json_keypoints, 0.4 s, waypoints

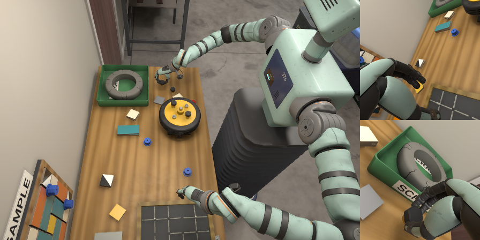R 475 -312 936, 0 0 -100, 98 -21 0, 21, tips 13 22 104, 20 56 105, 5 56 105. L 399 376 1103, 0 0 -100, -83 56 1, 47, tips 13 -9 105, 20 -69 106, 6 -69 105. Base. Camera 522 587 1898, -11 -55 -83, -99 6 9
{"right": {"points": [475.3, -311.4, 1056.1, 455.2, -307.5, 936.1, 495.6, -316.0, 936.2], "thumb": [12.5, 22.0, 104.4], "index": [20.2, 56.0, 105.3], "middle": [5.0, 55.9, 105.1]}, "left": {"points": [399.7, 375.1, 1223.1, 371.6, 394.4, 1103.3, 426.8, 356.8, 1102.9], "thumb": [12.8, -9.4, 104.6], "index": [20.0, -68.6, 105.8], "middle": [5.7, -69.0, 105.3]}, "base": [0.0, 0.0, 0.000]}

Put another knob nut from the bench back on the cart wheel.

{"right": {"points": [468.0, -270.9, 1101.4, 455.4, -274.1, 981.4, 480.9, -267.4, 981.5], "thumb": [13.5, 34.2, 101.4], "index": [19.1, 48.4, 103.2], "middle": [4.6, 50.3, 103.1]}, "left": {"points": [399.7, 375.1, 1223.0, 371.5, 394.5, 1103.2, 426.8, 356.8, 1102.8], "thumb": [12.9, -9.5, 104.6], "index": [20.0, -68.4, 105.8], "middle": [5.4, -68.3, 105.1]}, "base": [0.0, 0.1, 0.000]}
